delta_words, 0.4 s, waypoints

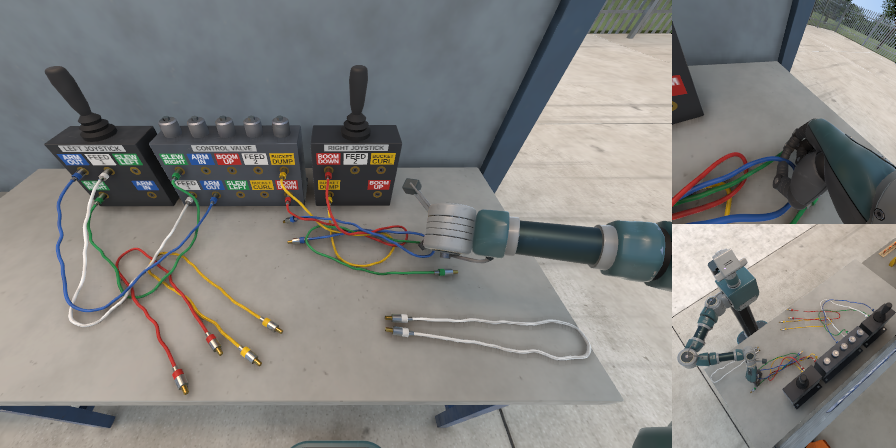R 220 488 389, -18 95 25, 84 2 54, 0, tips 19 37 106, 19 52 108, 6 45 63, -10 43 56, -22 42 51. Base. Head 0 47. Camera 517, 0 73 68, 100 0 0

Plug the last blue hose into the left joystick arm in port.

R right 98 up 50 near 14 tipaway 2 cw 9 tipleft 1t500514492i502486491m500500501r500500500l500500501 B500500500
